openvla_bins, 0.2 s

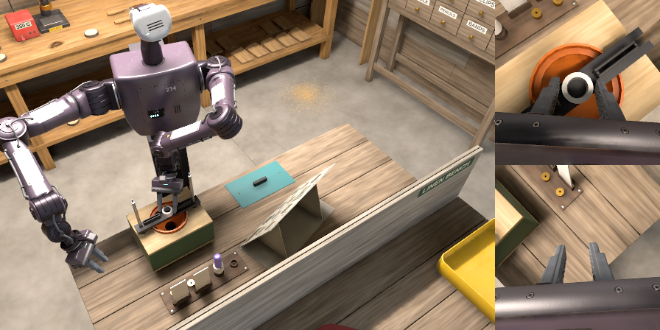R -470 321 1388, 43 65 63, -10 73 -68, 30. L -309 170 1656, -6 97 25, -99 -8 10, 47. Base. Camera 2231, -1 -68 -73

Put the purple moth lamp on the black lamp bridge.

128 128 128 128 128 128 70 127 120 119 128 128 128 108 128 128 128
